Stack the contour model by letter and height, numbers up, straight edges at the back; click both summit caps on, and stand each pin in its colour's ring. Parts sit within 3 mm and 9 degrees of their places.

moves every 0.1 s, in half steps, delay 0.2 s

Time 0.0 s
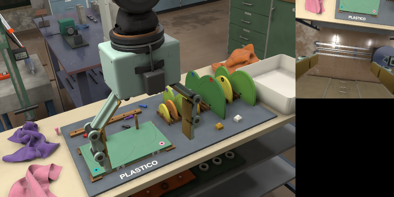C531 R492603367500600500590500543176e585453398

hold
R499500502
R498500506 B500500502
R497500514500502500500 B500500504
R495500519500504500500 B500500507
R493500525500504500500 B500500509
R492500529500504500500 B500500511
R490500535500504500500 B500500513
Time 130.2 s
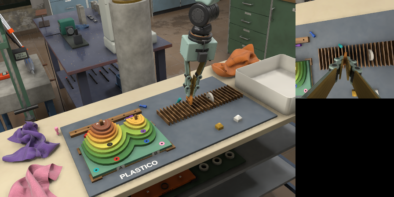C531 R532660523484598509597515519009e582466493

R453486466511530521500
R453488466513530522500
R455488466513530524500
R453488466514530524500
R454488464514528524500
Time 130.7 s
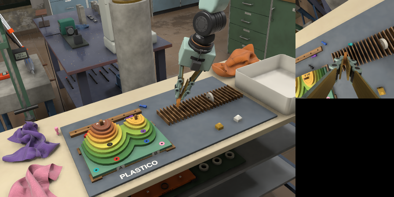C531 R520657514470592524594533493009e576465480

R452492463516528525500
R454496464518528526500
R450498463520526527500
R452500463520524527500
R451502465519524528500
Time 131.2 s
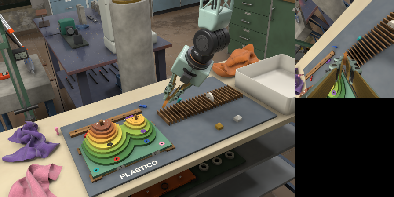C531 R508654505459580544580554475009e564471463

R452504463521522529500
R452502463523522530500
R454504464523520532500
R455504465523520532500
R455502466523518532500
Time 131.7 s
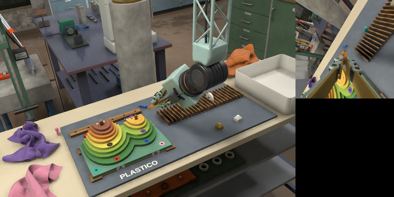C531 R496654496454561564559575471009e549485441

R457504467522516534500
R459504468522516534500
R460504469521514535500
R463506472520514533500
R470510476519512530500
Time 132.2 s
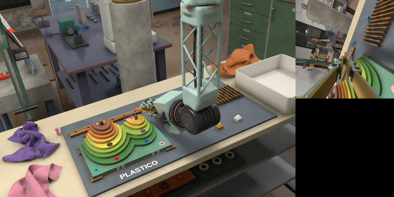C531 R485654488452535580531592478009e537507421

R476516478514510524500
R484520486511504517500
R492520493505500508500
R498514499
hold
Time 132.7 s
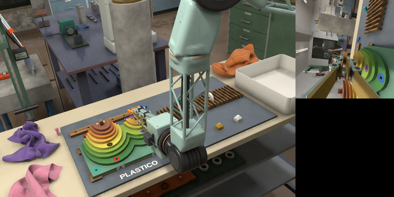C531 R478657482457513589507599489009e530529409

hold
hold
R499502502
R499506502499502502500
R499510502
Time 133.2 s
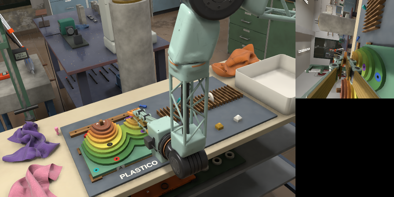C531 R478659482455512589506599489009e529531408

R500512500
R502512501
R502510501
hold
hold
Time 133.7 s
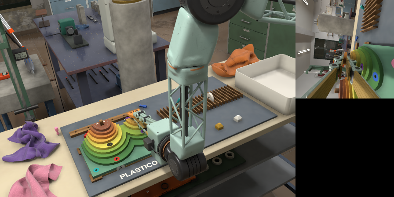C531 R478661482456512589505599489009e529534408

R500500500498500499510
R500500500500500500507
hold
hold
R500502500498500499508
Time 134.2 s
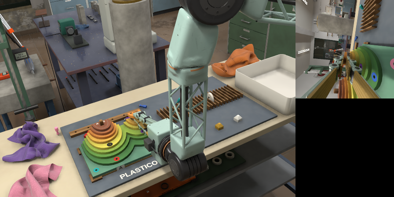C531 R478662482456512589505599489011e529534409

R500500500493500495500
R500498500488500493500
R501494498478500490500
R502492494471500485500
R502488494466500483500
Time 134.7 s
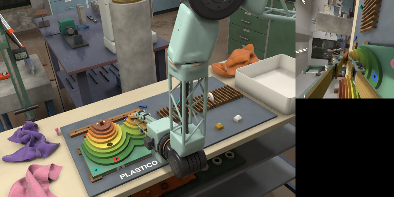C531 R478661482456517588507599485023e530530409

R504490495464500483500
R503490499462500482500
R503490499463502480500
R500494500463502480500
R499496502464500483500
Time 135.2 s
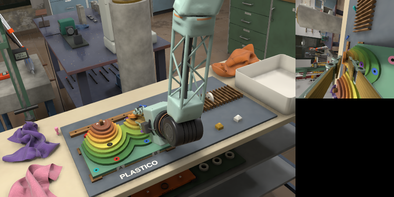C531 R479659481460545580519590460024e538506416

R501498504464500483500
R501500504462500482500
R499504504462500482500
R496506505464500483500
R497510503469500486500
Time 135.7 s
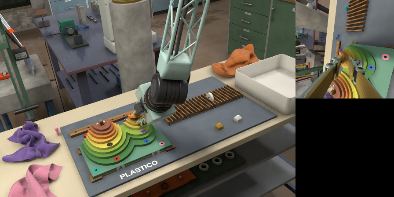C531 R479659481470572563532570436024e547488428

R493506502476498491500
R497496503
R501482503494498498496
R514472509499492497500
R525470520499484496500
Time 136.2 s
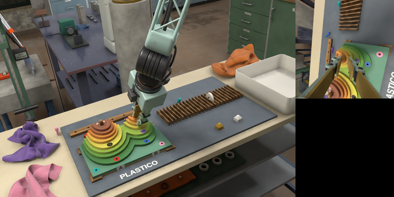C531 R478660482478586545538551423024e552482439

R539480533498476493500
R552494538498468489500
R560504545498464487500
R564508547498462487500
R566508547496464488500
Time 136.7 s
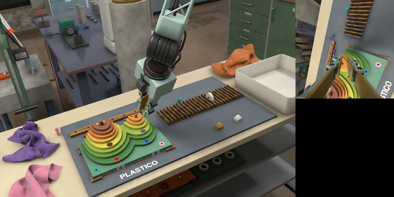C531 R486654487475588541553548430020e558474446

R569506549494464487500
R569508549493464485500
R569508549493464485500
R571510549492464486500
R575510551492464486500
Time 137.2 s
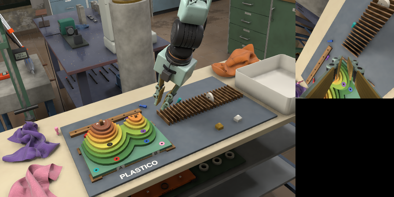C531 R503656500473592529578539451020e567468463

R575512551492464486500
R574510548492462486500
R576512549494462487500
R574512548494464487500
R575512546495464485500
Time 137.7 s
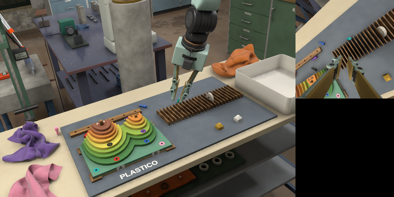C531 R520657512476596515594526479020e577465482

R575514546495464485500
R575514546497464484500
R572512548497464484500
R565508543498464482500
R565508543500464483500
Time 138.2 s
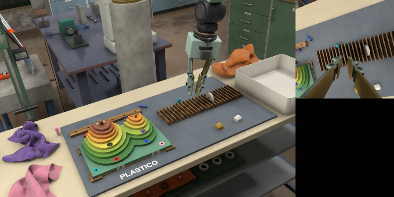C531 R538659525484599504598515511020e586465498

R558512540502468484500
R549514535502472484500
R532516524502480488500
R517516512501488492500
hold
